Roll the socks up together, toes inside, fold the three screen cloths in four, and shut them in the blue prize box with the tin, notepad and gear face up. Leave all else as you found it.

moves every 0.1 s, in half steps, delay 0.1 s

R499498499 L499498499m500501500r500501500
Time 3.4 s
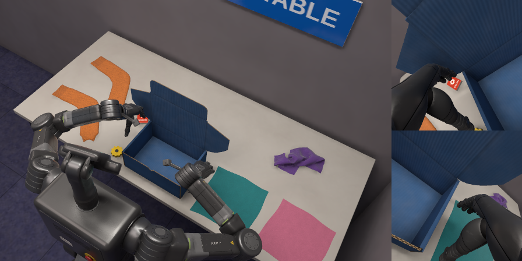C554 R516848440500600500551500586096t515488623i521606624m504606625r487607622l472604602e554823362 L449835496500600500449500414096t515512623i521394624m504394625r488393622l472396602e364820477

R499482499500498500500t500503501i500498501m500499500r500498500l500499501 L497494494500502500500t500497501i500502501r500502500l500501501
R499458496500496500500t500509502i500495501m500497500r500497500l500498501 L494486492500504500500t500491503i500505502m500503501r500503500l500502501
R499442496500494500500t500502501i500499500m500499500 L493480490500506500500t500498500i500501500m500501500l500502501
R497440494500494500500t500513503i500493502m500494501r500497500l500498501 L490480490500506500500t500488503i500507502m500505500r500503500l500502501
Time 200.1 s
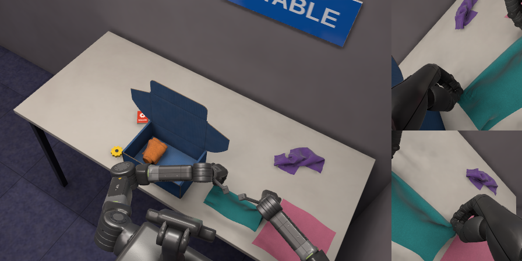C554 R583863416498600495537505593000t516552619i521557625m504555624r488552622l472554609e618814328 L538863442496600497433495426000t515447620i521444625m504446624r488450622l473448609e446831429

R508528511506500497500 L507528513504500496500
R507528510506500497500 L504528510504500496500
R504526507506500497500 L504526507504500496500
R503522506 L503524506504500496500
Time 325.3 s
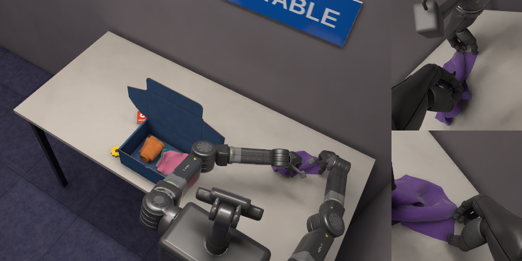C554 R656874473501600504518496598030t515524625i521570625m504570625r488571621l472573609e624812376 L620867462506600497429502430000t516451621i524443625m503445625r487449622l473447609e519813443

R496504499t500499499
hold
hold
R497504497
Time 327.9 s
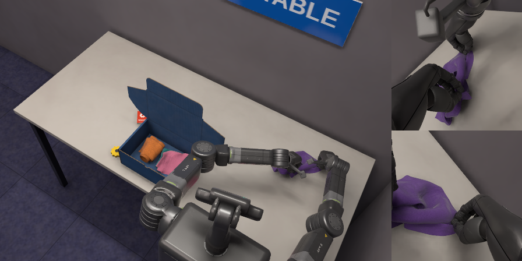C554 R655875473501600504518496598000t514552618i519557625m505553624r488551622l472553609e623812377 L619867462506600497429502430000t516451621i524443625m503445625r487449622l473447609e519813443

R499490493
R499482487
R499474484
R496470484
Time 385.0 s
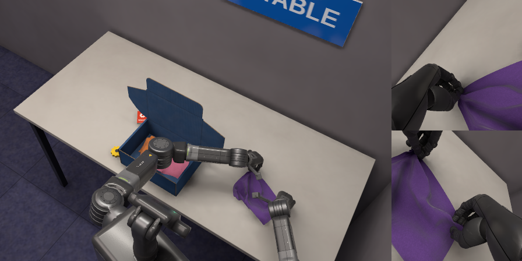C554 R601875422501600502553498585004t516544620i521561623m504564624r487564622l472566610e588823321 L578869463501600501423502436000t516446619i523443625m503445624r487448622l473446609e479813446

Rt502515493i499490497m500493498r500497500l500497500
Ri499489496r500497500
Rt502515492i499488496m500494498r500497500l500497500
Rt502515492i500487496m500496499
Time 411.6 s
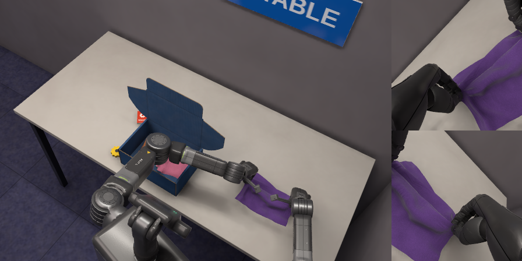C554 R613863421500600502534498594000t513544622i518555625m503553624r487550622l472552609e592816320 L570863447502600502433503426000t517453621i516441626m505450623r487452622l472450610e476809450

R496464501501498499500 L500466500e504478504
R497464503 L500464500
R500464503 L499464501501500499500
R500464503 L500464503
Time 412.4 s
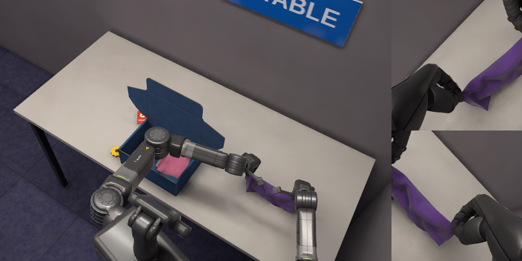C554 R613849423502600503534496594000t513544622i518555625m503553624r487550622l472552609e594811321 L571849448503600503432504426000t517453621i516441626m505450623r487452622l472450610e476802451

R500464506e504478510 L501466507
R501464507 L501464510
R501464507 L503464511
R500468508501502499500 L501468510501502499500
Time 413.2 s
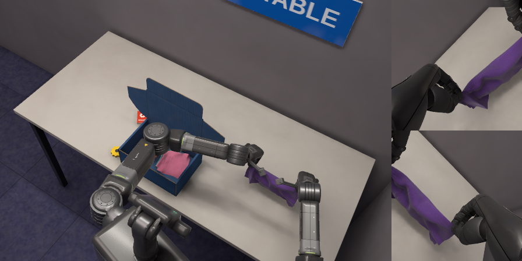C554 R614839425502600505535495593000t513544622i518555625m503553624r487550622l472552609e594805323 L572839452504600504431506428000t517453621i516441626m505450623r487452622l472450610e476798452

hold
hold
hold
hold
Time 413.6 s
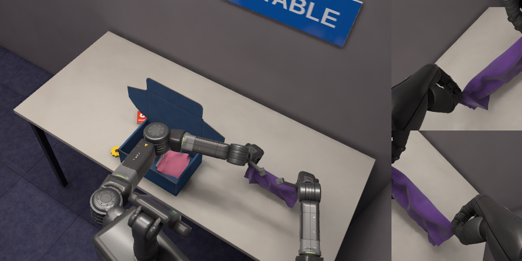C554 R614839425502600505535495593000t513544622i518555625m503553624r487550622l472552609e594805323 L572839452504600504431506428000t517453621i516441626m505450623r487452622l472450610e476798452

hold
hold
hold
hold
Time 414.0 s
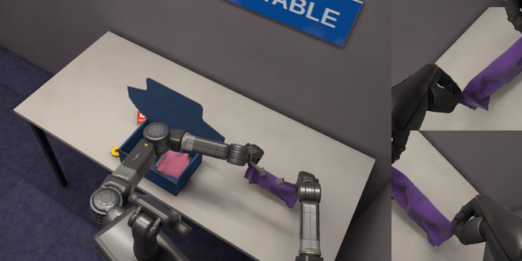C554 R614839425502600505535495593000t513544622i518555625m503553624r487550622l472552609e594805323 L572839452504600504431506428000t517453621i516441626m505450623r487452622l472450610e476798452

hold
hold
hold
hold
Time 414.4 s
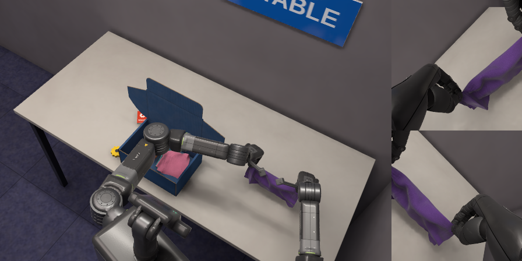C554 R614839425502600505535495593000t513544622i518555625m503553624r487550622l472552609e594805323 L572839452504600504431506428000t517453621i516441626m505450623r487452622l472450610e476798452

hold
R477496477499500501500 L479496479e492494506
R459496456 L460496458499500501500
R450496445497500500500 L449496446
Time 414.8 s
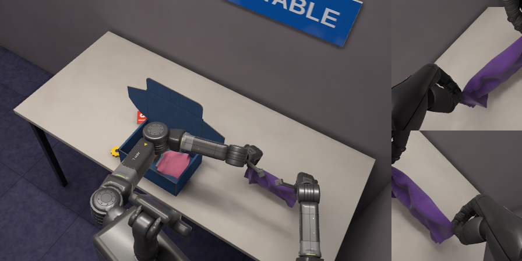C554 R610839421501600504535496593000t513544622i518555625m503553624r487550622l472552609e596806319 L568839448504600504431505428000t517453621i516441626m505450623r487452622l472450610e474797453

R453494448 L452496446497500503500
R455498452 L458498452
R459500456497500503500 L460498455
R462498459 L462498459497500503500e492496503
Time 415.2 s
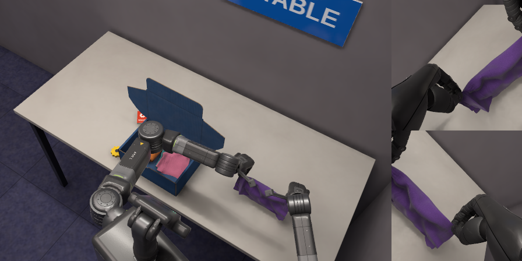C554 R601839411501600503535496593000t513544622i518555625m503553624r487550622l472552609e597808310 L560839437503600503431504428000t517453621i516441626m505450623r487452622l472450610e470798454

R463498460496500501500 L463498460
R465498459 L465498459
R465502459 L463502458499500501500
R466504460499500501500 L466504460
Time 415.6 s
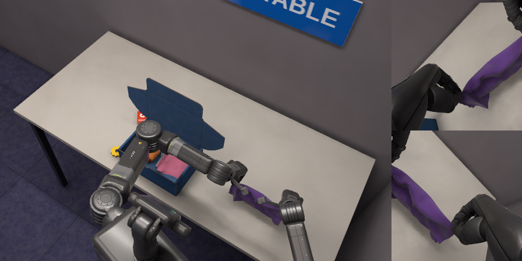C554 R594839403501600502536498593000t513544622i518555625m503553624r487550622l472552609e598808303 L552839429502600502431502427000t517453621i516441626m505450623r487452622l472450610e469798455

R467506465497498503500e501498473 L470506465499500501500
R475508472e501496479 L475510472497500503500
R480510480497500500500 L480512480
R489514492496500501500 L489514492497500503500
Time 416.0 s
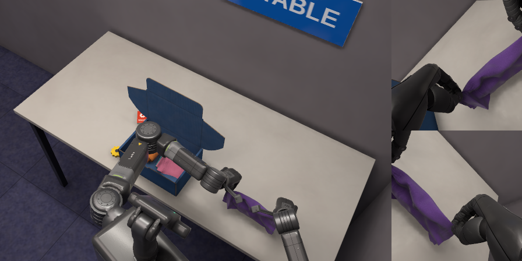C554 R589841397500600500535500594000t513544622i518555625m503553624r487550622l472552609e598808298 L547841423501600500431501427000t517453621i516441626m505450623r487452622l472450610e468800455

R496518499496500501500 L496518499497500503500
R499524501496500501500 L499524501496500504500
R499526504496500501500 L500526503496500504500
R503526511494500503500 L504526510496500504500
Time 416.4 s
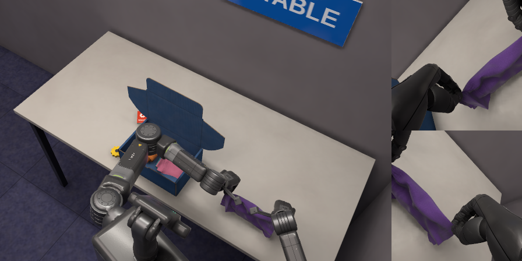C554 R589846397499600497535503594000t513544622i518555625m503553624r487550622l472552609e597810299 L547846423498600498431497427000t517453621i516441626m505450623r487452622l472450610e468803454

R510526518494500503500 L510526518496500504500e497504500
R516526527493500501500 L516528530496500504500
R520526534493500501500 L521528535496500504500
R520526537 L521528535
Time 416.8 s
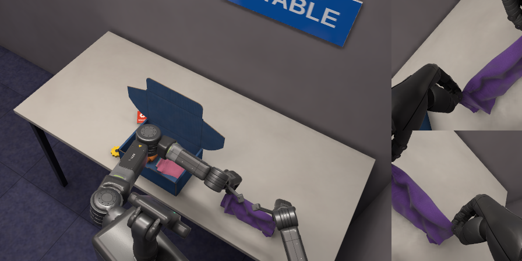C554 R592852402497600492535509593000t513544622i518555625m503553624r487550622l472552609e597812305 L550852428494600494432492427000t517452621i516441626m505450623r487452622l472450610e468804454

R521528535 L520528534
R520530534 L518528533
R520530534 L520528534
R520532534501500499500 L520532534
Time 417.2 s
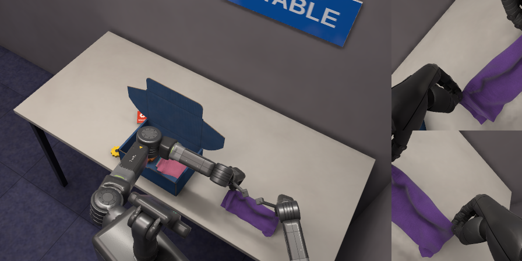C554 R596858409497600491535509593000t513544622i518555625m503553624r487550622l472552609e595814312 L555858436494600494432491428000t517452621i516441626m505450623r487452622l472450610e468807453

R521532533 L521534535500500497500
R520532531504500499500 L518532533501500496500
R518528530 L518528530503500497500e507506496
R514524525 L514524523503500497500
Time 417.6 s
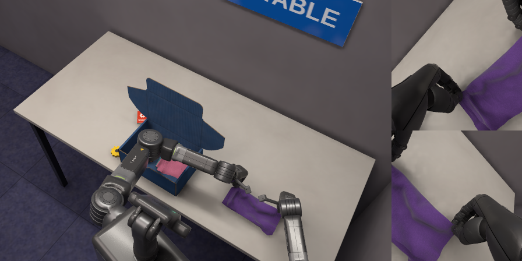C554 R601866416497600493535508593000t513544622i518555625m503553624r487550622l472552609e592817318 L559866443495600495431492428000t517452621i516441626m505450623r487452622l472450610e469809452

R511518520503500497500 L513518521
R510518516 L509518517501500499500
R508514514 L508514514
R506512511503500500500 L506512511501500499500
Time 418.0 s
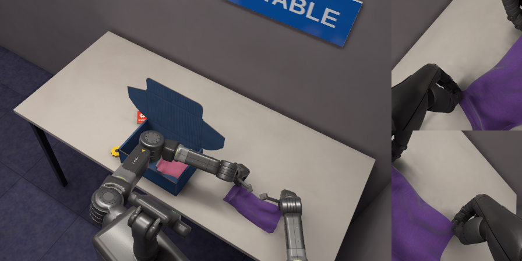C554 R603870420498600494535507593000t513544622i518555625m503553624r487550622l472552609e591819322 L561870446496600495431494428000t517452621i516441626m505450623r487452622l472450610e470811452

R503508508 L503510508503500497500
R501504504501500499500 L500504503
hold
hold
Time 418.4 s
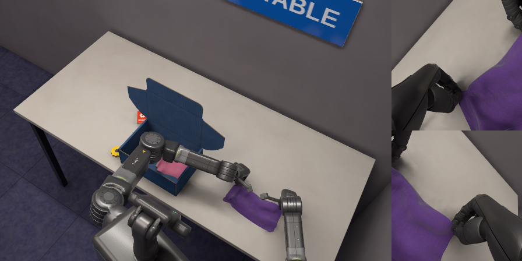C554 R604871421498600495535506594000t513544622i518555625m503553624r487550622l472552609e590819323 L562871448497600497431495428000t517452621i516441626m505450623r487452622l472450610e470812451

hold
hold
hold
R500498497
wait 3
R500498500t505524488i502483493m501495498r500501500l500501500 L500498500t502479489i503522491m500504498r500499500l500499500
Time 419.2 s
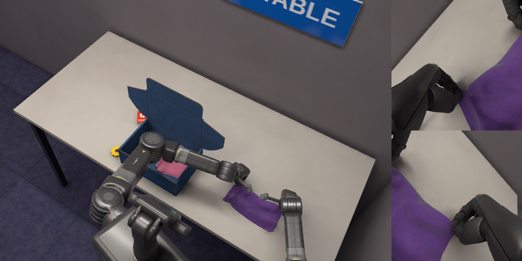C554 R604871421498600495535506594000t513544622i518555625m503553624r487550622l472552609e590819322 L562871448497600497431495427000t517452621i516441626m505450623r487452622l472450610e470812451

R500500500t504512495i502491496m501499499r500504500l500504500 L500500500t500491496i503516494m499500500r500496500l500496500
Rt501492501i501504500m501508501r500510500l500510500 Lt499510502i504502498m499491501r500487500l499486501
Rt500484502i499509500m500510501r500515501l500513500 Lt498518503i504494499m500489501l500486500
Rt501482502i499510500m500510501r500511500l500509500 Lt496520503i503494499m500485502r501492499
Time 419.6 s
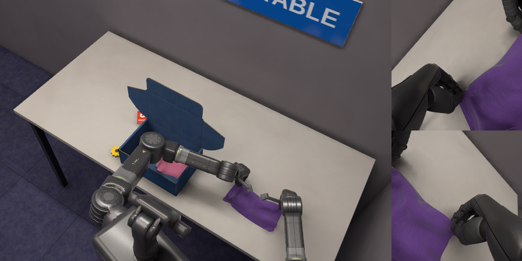C554 R605872421498600495535506594006t515538623i521558625m504560625r487560622l472561610e590819323 L562871448497600497431495428003t517461623i519441625m504443624r487442622l471438610e470812451

Rt500489502i500507501m500505501l501506500 Lm500491501r500494500l501495499
Rt500497500i500502500m500501500r500501499 Lt500504500i501498500m500496500
Rt500498500i500502500m500502500r500503500l500504500 L500498500t500501500i500499500m500499500r500495500l500497500
Rt500496500i500504500m500504500r500505500l500505500 Lt500503500i500496500m500496500r500493500l500494500
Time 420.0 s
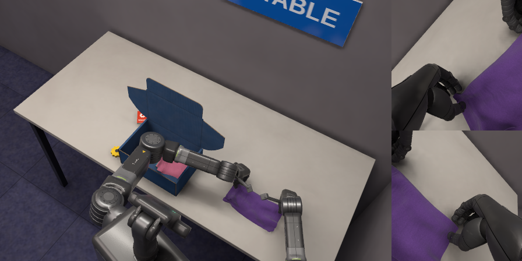C554 R605872421498600495535506594022t515528624i521565625m504565625r487566622l473567609e590819323 L562871448497600497431495428023t515472624i521435625m504435625r487435621l472433609e470812451

R500498500
L499498499t500503500i500497500r500497500
R497498500m500501500
hold
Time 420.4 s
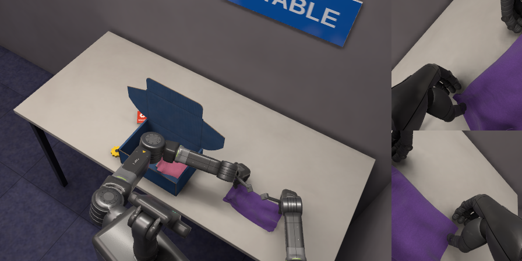C554 R605872422498600495535506594030t515524624i521569626m504569625r487570622l473571609e590819323 L562872448497600497431495428030t515476624i521431625m504431625r488430621l472428609e470812451

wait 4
R499496499t500499500i500502500m500502500r500502500l500502500 Lt500502500i500498500m500498500r500498500l500498500
R499490499503500500500 L499488499
R500480500t500498500i500502500m500502500r500502500l500503500 L499476499501500499500i500498500m500498500r500498500l500498500
R501468499504500499500t500497500i500502500m500502500r500502500 L499462501503500497500t501502500i500498500m500498500r500498500l500498500
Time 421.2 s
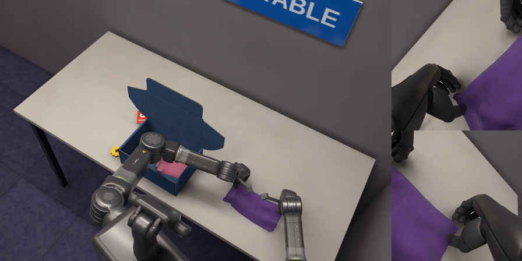C554 R604871422498600496535505594033t515523624i521571626m504571625r487572622l473573609e590819322 L563870448497600497431496428033t514477624i521429625m504429625r488428621l472427609e470811451

R500458500m500502500l500502500e510478499 L499454501503500497500t501503500i500497500m500497500r500498500l500497500
R499454499501500499500t500497500i500503500m500503500r500502500l500502500 L500456500r500497500
R499454499501500499500i500502500m500502500l500502500 L499462499501502499500t500503500i500498500m500498500l500498500
R501460496503502500500 L500476497501512499500t500503500i500498500m500498500r500497500l500498500
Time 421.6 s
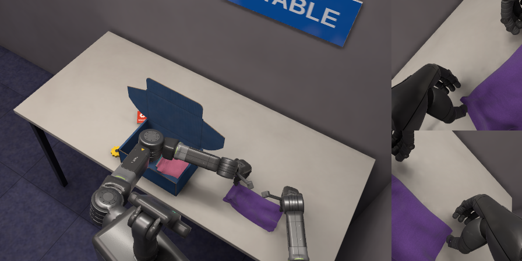C554 R605863422499600497535503594039t515520624i521574626m504574625r487574622l473576610e592815321 L563862448499600498431498428039t515480624i521426625m504426625r487426621l472424609e469808453

R506462492504504499500 L501484496503524497500i500498500m500498500l500498500
R511466486501504499500 L503490492501530499500t500503500i500497500m500497500r500497500l500497500e487488507
R516466482501504499500 L504492487501532499500e490488507
R520466477503504500500 L507492484500530497500t500503500i500497500m500497500r500497500l500497500
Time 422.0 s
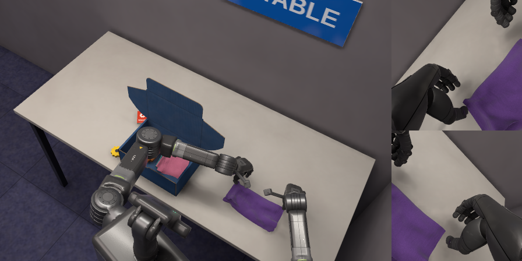C554 R607856420500600499537501593040t514519624i521574626m504574625r487574622l473577610e594813319 L563859447499600500420499440045t515483624i521423625m504423625r487422621l472421609e467805454

R523466472503506500500 L507494482500530497500
R525466469501506499500 L508492480501530499500t500503500i500497500m500497500r500497500l500497500
R525466469501504499500 L510494479501532499500
R525470469501504499500 L511496477499532499500t500503500i500497500m500497500r500497500l500497500
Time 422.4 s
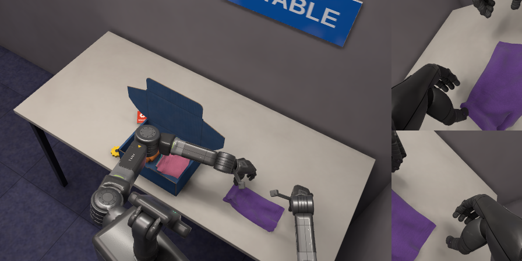C554 R612849415500600501541499591040t514519624i521574626m504574625r487574622l473577610e596810313 L565858444501600501409501459051t515486624i521420625m504420625r487419621l472417609e466805455

R523472469503504500500 L511496477499532499500
R521474470503504500500 L511496477501532499500t500504500i500496500m500497500r500497500l501497500
R517476475501504499500 L511496480501530499500t500502500i500498500
R514476480501504499500 L511498480500530497500t500503500i500497500m500497500r500498500l500498500
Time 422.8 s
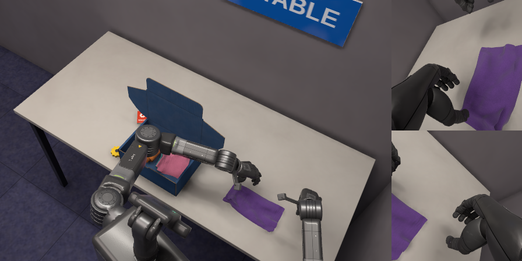C554 R617844409501600503543497590040t514519624i521574626m504574625r487574622l473577610e597808308 L568858439501600501402502481058t515490624i521417625m504417625r487416621l472414609e467805454

R513478482501504499500 L510498482499532499500r500498500e511492497
R510480482501504499500 L510500482500532500500t500502500i500498500r500498500l500499500
R510480482 L511500480500532500500t500502500i500498500m500498500r500498500l500498500
R510480482501502499500 L511504477500532500500
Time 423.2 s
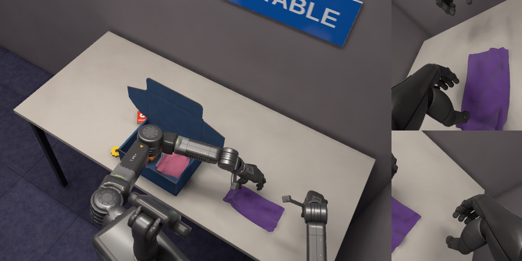C554 R620840405502600504546496589040t514519624i521574626m504574625r487574622l473577610e598807304 L571858436502600500400502503062t515492624i521414625m504415625r487414621l472412609e470804453

R508480483501504499500 L513504479500532500500t500502500m500498500r500498500l500499500
R506484483 L511506477500532500500i500499500
R507484484501504499500 L511506477499532499500t500502500i500498500m500498500r500498500l500499500
R506484486 L513508479499532499500
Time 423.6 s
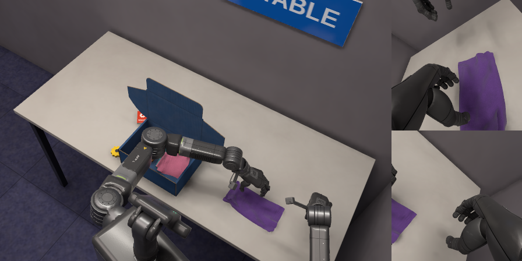C554 R622837401503600504548495588040t514519624i521574626m504574625r487574622l473577610e598806301 L574860431501600500404502526066t515494624i521413625m504413625r487412621l472410609e474806451

R504486484503502500500 L513508479500532500500t500502500i500498500m500498500r500498500l500498499
R504488484503504500500 L514510477500532500500
R503490486 L513508479500530500500
L507504484500520500500
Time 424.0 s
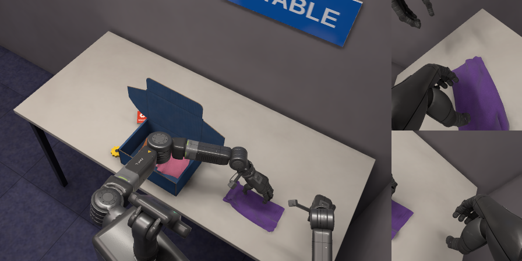C554 R624834399503600506550493587040t514519624i521574626m504574625r487574622l473577610e599805298 L577862426502600499412502548070t515495624i521411625m504411625r487410621l473412609e480809447

hold
hold
hold
hold
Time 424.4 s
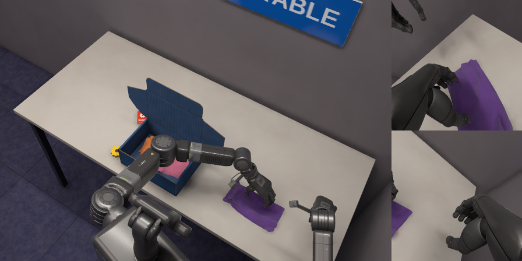C554 R624834398503600506550493586040t514519624i521574626m504574625r487574622l473577610e599805298 L578862425501600499415502553070t515496624i521411625m504411625r487410621l473412609e481809447

hold
L499500501
L497500503
hold
hold
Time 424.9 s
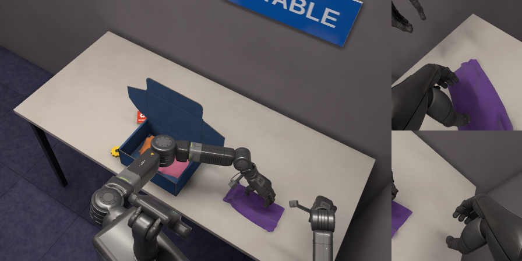C554 R624834398503600506550493586040t514519624i521574626m504574625r487574622l473577610e599805298 L578863426501600499415502553070t515496624i521411625m504411625r487410621l473412609e481809447

L497510497
L494522494
L493528493e500510497
L494526494
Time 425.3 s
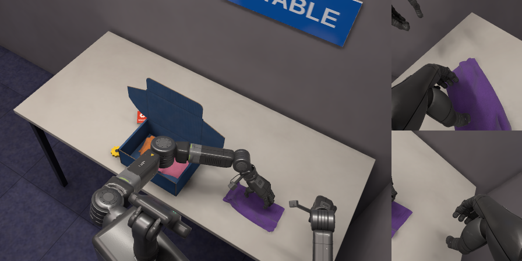C554 R624834398503600506550493586040t514519624i521574626m504574625r487574622l473577610e599805298 L577867425501600499415502553070t515496624i521411625m504411625r487410621l473412609e481811446

L494522497
L494522497
L496518499
L499516499
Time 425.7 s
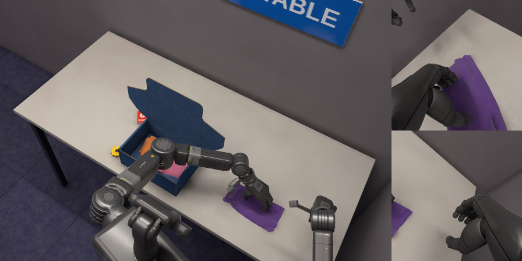C554 R624834398503600506550493586040t514519624i521574626m504574625r487574622l473577610e599805298 L577872424501600499415502553070t515496624i521411625m504411625r487410621l473412609e480813445

L499514499
L497512500
L497510500
hold
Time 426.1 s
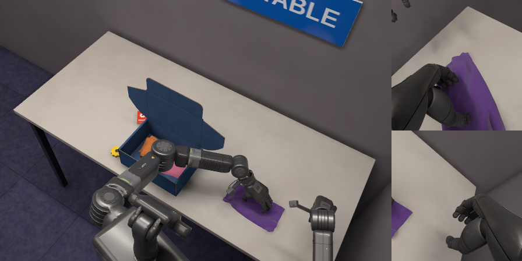C554 R624834398503600506550493586040t514519624i521574626m504574625r487574622l473577610e599805298 L577874424501600499415502553070t515496624i521411625m504411625r487410621l473412609e481815445

L497504500
hold
Lt500495500i500502500m500501500r500505500l500501500
Lt501483500i500508500m501504500r500506500l500502500
